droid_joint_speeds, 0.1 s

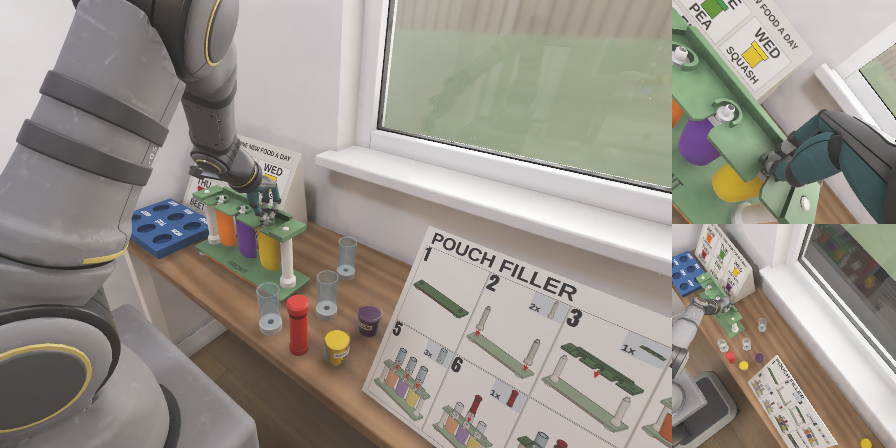R joints 13 30 51 117 -94 34 99, 478 220 178, 7 2 -100, 99 13 7, 0, tips 13 31 104, 18 42 105, 3 46 105. Torso joints 549. Base. Camera 59 -274 532, 70 51 -51, 61 -79 4

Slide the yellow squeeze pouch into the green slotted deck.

[0.00, 0.00, 0.00, 0.00, 0.00, 0.00, 0.00, 1.00, 0.000, 0.000, 0.000, 0.000, 0.000, 0.000, 0.000, 0.000, 0.000, 0.000, 0.000, 0.000, 0.00]
